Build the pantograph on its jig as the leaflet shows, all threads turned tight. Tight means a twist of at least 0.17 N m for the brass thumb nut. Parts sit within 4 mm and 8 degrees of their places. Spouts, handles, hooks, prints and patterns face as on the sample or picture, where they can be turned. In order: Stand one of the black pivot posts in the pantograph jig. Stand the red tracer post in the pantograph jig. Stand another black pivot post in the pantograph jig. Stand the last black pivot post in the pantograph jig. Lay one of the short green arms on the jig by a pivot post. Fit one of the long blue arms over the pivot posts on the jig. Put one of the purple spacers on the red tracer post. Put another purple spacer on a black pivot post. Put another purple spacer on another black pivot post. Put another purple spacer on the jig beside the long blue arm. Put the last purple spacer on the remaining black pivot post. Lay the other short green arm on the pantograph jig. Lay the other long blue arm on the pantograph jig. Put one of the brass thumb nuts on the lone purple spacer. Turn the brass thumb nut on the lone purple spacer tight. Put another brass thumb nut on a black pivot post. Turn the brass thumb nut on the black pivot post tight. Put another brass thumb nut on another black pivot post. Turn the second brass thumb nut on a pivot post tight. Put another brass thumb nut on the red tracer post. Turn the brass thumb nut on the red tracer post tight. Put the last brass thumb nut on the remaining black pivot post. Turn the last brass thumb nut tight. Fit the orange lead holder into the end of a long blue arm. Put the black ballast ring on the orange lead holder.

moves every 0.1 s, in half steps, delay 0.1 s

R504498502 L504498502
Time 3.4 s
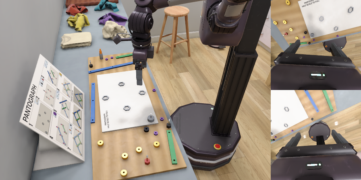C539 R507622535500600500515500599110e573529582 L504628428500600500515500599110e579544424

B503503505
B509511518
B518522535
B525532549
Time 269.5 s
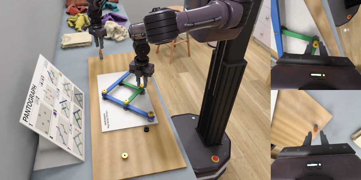C539 R439666557500600500422500562029e499564589 L503674467500600500588500453023e520567405

L501498499501602501500
L501498499501602501500e496472518
L500498500501602501500
L500498500501602501500
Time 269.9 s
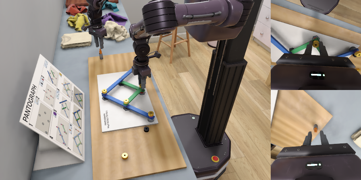C539 R439666557500600500422500562029e499564589 L503674467500600500530500404023e518561409

L500498500501602501500
L500498500501604501500e497468523
L500498500501602501500e497482520
L501498501501602501500e499494507
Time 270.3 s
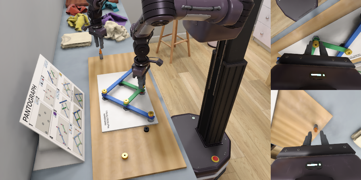C539 R439666557500600500422500562029e499564589 L503674467500600500453500412023e518555413

L501498501501602501500e500502500
L501498501501602501500e500502500
L501498501500602500500e500508494
L501498501500602500500
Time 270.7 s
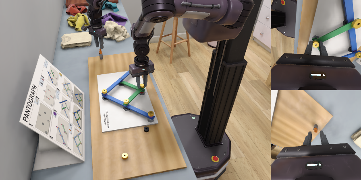C539 R439666557500600500422500562029e499564589 L503674467500600500402500480023e517554414

L503498500501602499500e500502497
L503498500501604499500
L503498500503604500500
L503498500501596501500
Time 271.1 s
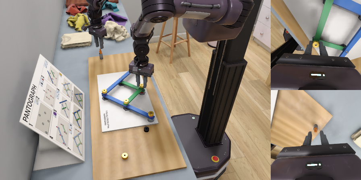C539 R439666557500600500422500562029e499564589 L503674467500600500412500547023e517553415

L503498500500558500500
hold
L503498500500502500500
hold
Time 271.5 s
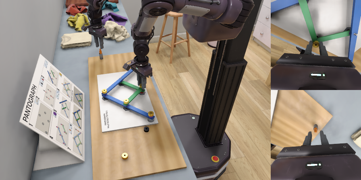C539 R439666557500600500422500562029e499564589 L503674467500600500441500581023e517550418

L503498500500500500510
L503498500500500500508
hold
hold
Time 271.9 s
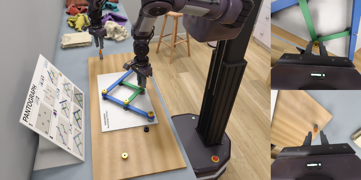C539 R439666557500600500422500562029e499564589 L503674467500600499442501581023e517550418

hold
hold
L503500497500492500500
L503500497500456500500
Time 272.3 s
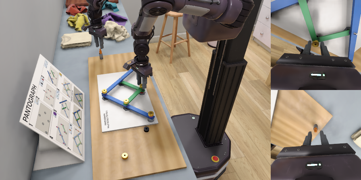C539 R439666557500600500422500562029e499564589 L503674468500600500441500581031e517550418

L501500499501418501500
L501500499501402501500
L503498497500398500500
L501498499500398500500
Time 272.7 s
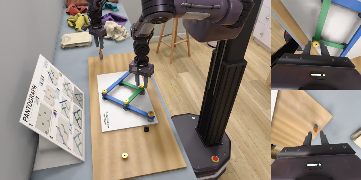C539 R439666557500600500422500562029e499564589 L503674467500600500405500532031e518555413

L503500500500398500500
L503500500500398500500
L503498500500398500500
L503498497500398500500e504524484
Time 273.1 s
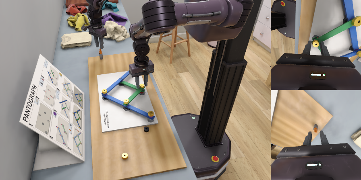C539 R439666557500600500422500562029e499564589 L503674468500600500410500456031e518562409

L503500497500398500500
L501500499500398500500
L501500499499396501500
L503498500499398501500e501522493
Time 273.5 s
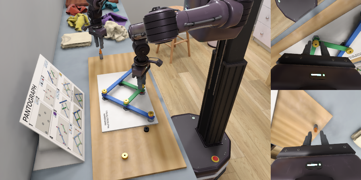C539 R439666557500600500422500562029e499564589 L503674467500600500468500405031e520568405

L503498500500398500500
L503500500500398500500
L503500497500398500500
L501498499500398500500e506522492
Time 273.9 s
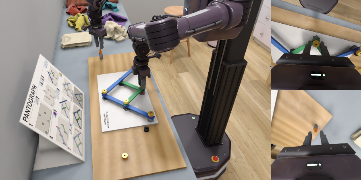C539 R439666557500600500422500562029e499564589 L503674468500600500544500410031e521573403

L501498499500398500500
L501500499499398501500e501514499
L503500500499398501500e497498503
L504498499500398500500e499496501
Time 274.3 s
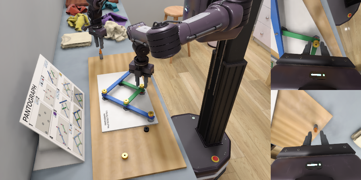C539 R439666557500600500422500562029e499564589 L503674467500600500595500468031e522578402

L501498499500396500500e499496501
L501500499500398500500e499498501
L501498499500398500500
L503498500500398500500e499498501
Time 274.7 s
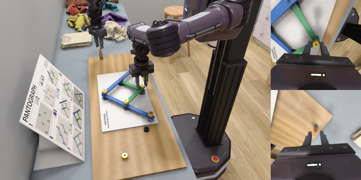C539 R439666557500600500422500562029e499564589 L503674467500600500590500544031e522577402

L503500497500398500500e499496501
L501500499500398500500
L503500500500404500500
L503498497500440500500e503510497
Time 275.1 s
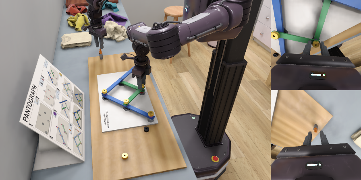C539 R439666557500600500422500562029e499564589 L503674468500600500533500594031e522578402

hold
hold
L503500500500500500469
hold
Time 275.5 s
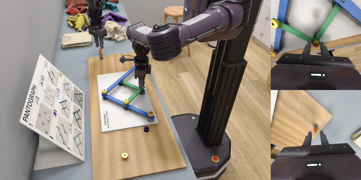C539 R439666557500600500422500562029e499564589 L503674467500600500516500599031e522579401

hold
hold
hold
hold
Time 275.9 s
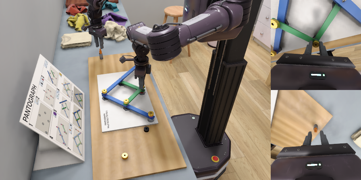C539 R439666557500600500422500562029e499564589 L503674467501600500516500599023e522579402

L503498497500508500500
L503498497500544500500
L503498497500584500500
L501498499499600501500e491476508
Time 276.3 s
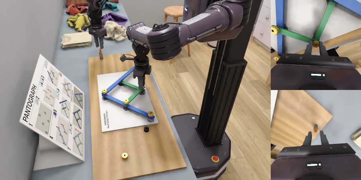C539 R439666557500600500422500562029e499564589 L503674467501600500539500592023e522579401

L501498499499604501500
L501498499500604500500e493476510
L501498499500604500500
L501498499501604501500e491474514
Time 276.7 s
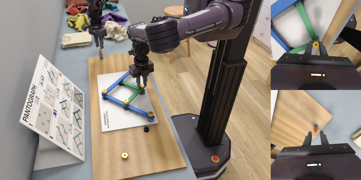C539 R439666557500600500422500562029e499564589 L503674467501600500593499537023e521574403

L501498499501604501500
L501498499500604503500
L501498499500604503500e494474514
L501498499501604501500
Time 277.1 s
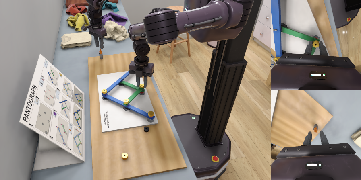C539 R439666557500600500422500562029e499564589 L503674467500600500591500459023e520568405

L501498499500604500500
L501498499500604500500e493470521
L501498499501604501500
L501498499501604501500
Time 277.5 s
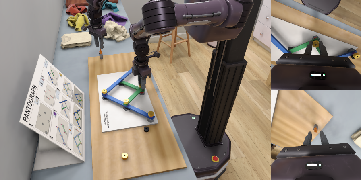C539 R439666557500600500422500562029e499564589 L503674467501600500535499406023e518562409

L500498500501604501500e496472521
L500498500501604501500
L500498500500604500500
L501498501501604499500e498494510
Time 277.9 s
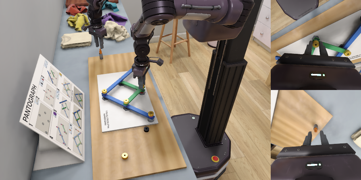C539 R439666557500600500422500562029e499564589 L503674467500600500457499410023e518556413

L501498501501604499500e500500500
L501498501501604499500e500504500
L501498501500604497500e500506494
L501498501500604497500e499504501
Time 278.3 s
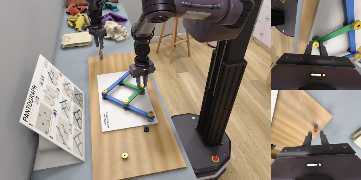C539 R439666557500600500422500562029e499564589 L503674467499600500406499467023e518554414

L501498501500604497500e499502501
L503498500499606499500e497500508
L503498500499600499500
L503498500499562499500
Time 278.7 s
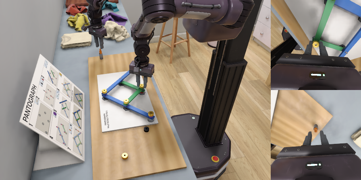C539 R439666557500600500422500562029e499564589 L503674467499600501410499543023e518554413

hold
L503498500499508499500
hold
hold
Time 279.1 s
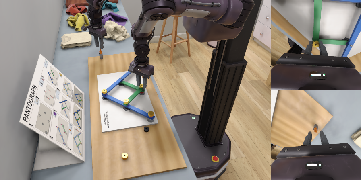C539 R439666557500600500422500562029e499564589 L503674467499600500419499558023e518552415

hold
hold
L504498501
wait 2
L503498503501528499500
L503498503501556499500
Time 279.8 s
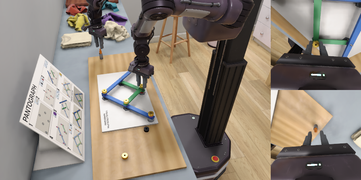C539 R439666557500600500422500562029e499564589 L503674467499600500419500559023e517552415

L504498501500568500500
L504498501500564500500
L504498501500542500500
hold
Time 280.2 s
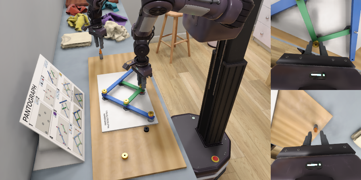C539 R439666557500600500422500562029e499564589 L503674467500600500450500586023e517549418

L504498501500508500500
hold
L504498501500506500514
hold
